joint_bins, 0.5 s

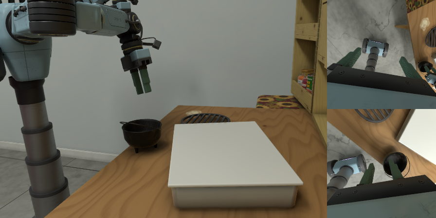R joints 79 93 -85 132 74 -91 -144, 294 -446 1079, 7 -23 -97, 6 -97 24, 42. L joints 108 4 -82 78 -74 102 -103, 420 -44 1269, 0 0 -100, 0 -100 0, 110. Torso joints 407. Camera -91 -1210 1248, 49 83 -27, 85 -53 -7

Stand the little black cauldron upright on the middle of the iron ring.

143 158 102 130 145 141 133 97 127 128 128 128 128 128 128 255 129
